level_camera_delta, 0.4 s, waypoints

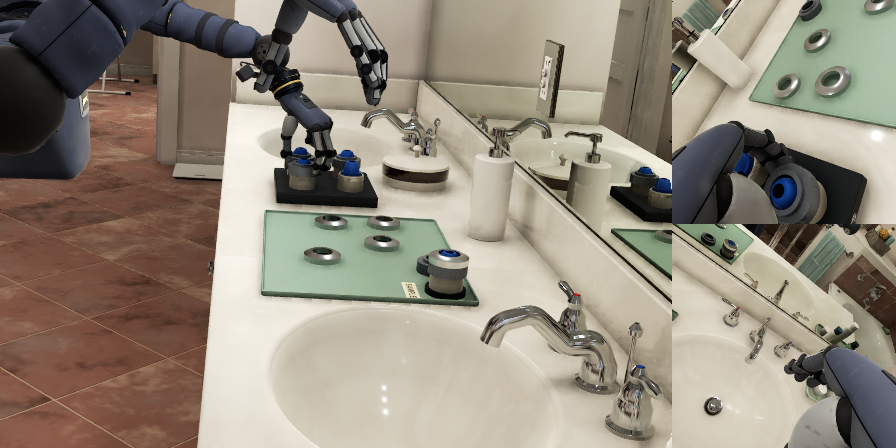R -7 162 1024, 0 100 0, 100 0 -1, 96, tips 15 -12 123, 21 106 124, 4 106 125, -13 107 122, -28 104 102. L -28 431 1769, -1 100 0, -84 -1 55, 50, tips 16 -13 124, 24 -78 125, 6 -79 125, -9 -40 58, -21 -40 53. Base. Camera 497, 2 29 96, 100 -8 0

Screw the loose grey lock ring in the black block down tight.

R500500500 L500500500500581500485t499485498i499507499m500507499r499499499l500500500 B500500500
